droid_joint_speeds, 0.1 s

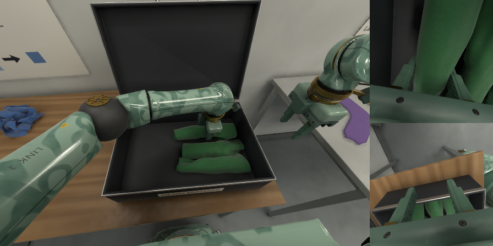R joints 108 81 -94 129 131 -113 -3, 371 -352 184, 0 0 -100, -100 4 0, 53. L joints 86 -15 -97 62 101 -95 17, 481 -141 43, 15 0 -99, -99 3 -15, 49. Torso joints 289. Base. Head -7 52. Camera 162 -10 517, 62 -7 -78, -12 -99 0

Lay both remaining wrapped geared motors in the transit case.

[0.00, 0.00, 0.00, 0.00, 0.00, 0.00, 0.00, 0.52, -0.03, -0.01, -0.01, -0.02, -0.03, 0.02, -0.02, 0.61, 0.000, 0.000, 0.000, 0.00, 0.00, 0.00]
